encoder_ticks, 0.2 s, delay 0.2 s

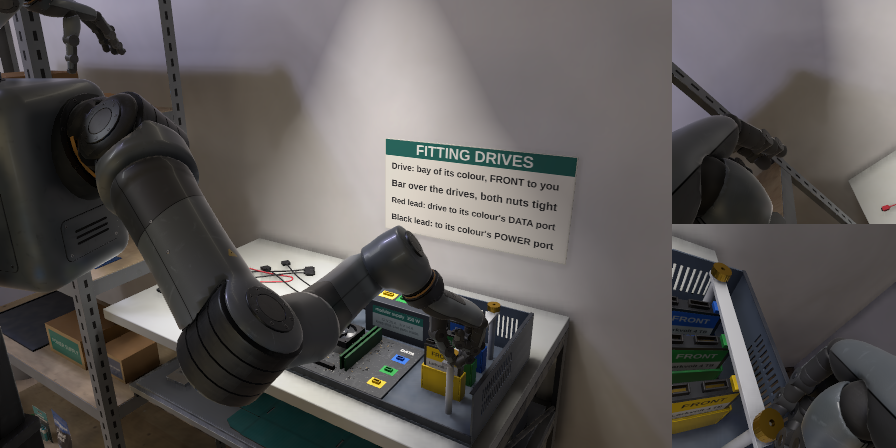R joints -44 47 15 120 13 -66 75, 302 -586 126, 0 -1 -100, 44 -90 0, 0, tips 12 41 121, 25 60 126, 6 50 124, -13 42 58. L joints 55 70 -6 136 72 -101 50, 482 183 592, 26 0 -96, -95 20 -26, 96, tips 17 13 122, 29 -106 123, 6 -107 125, -18 -107 121. Torso joints 744. Base. Camera -484 -656 636, 89 30 -34, 31 -95 -3
1547,2587,2219,3418,2199,1298,2905,0,12,41,121,25,60,126,6,50,124,-13,42,58,2670,2842,1980,3597,2866,905,2622,96,17,13,122,29,-106,123,6,-107,125,-18,-107,121,744,0,0,2048

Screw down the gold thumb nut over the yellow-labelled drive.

1556,2610,2236,3426,2241,1302,2874,46,18,14,124,26,77,124,6,75,124,-13,40,66,2678,2841,1974,3599,2866,901,2627,96,17,13,122,29,-106,123,6,-107,125,-18,-107,121,744,0,0,2052
